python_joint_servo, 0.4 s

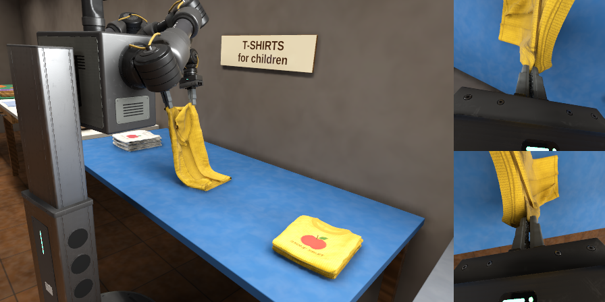R joints 121 -21 -104 95 -80 26 19, 405 59 320, 12 -25 -96, 1 -97 26, 5. L joints 114 12 -115 85 -58 36 -11, 555 60 319, -12 -26 -96, -1 97 -26, 4. Torso joints 813. Base. Camera -512 -923 544, 77 56 -30, 60 -80 5
right.servo_j([2.116, -0.359, -1.815, 1.653, -1.399, 0.462, 0.326])
right.gripper.move(0.005)
left.servo_j([1.990, 0.214, -2.013, 1.487, -1.004, 0.620, -0.199])
left.gripper.move(0.004)
torso.move(0.813)
base.move(0.000, 0.000, 0.000)

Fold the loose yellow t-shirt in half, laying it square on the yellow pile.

right.servo_j([2.102, -0.360, -1.824, 1.659, -1.391, 0.448, 0.335])
right.gripper.move(0.007)
left.servo_j([1.976, 0.216, -2.014, 1.491, -0.997, 0.606, -0.199])
left.gripper.move(0.000)
torso.move(0.835)
